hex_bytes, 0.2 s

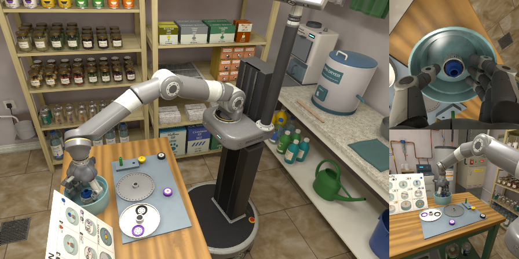R -392 922 771, -6 100 1, -89 -5 45, 64, tips 0 -44 176, 30 41 178, 0 43 179, -30 41 178. Base. Camera 987, 4 59 81, 100 -7 0

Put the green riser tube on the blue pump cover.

80880B6C480080080093E800800800800800800800800800800800800800800800
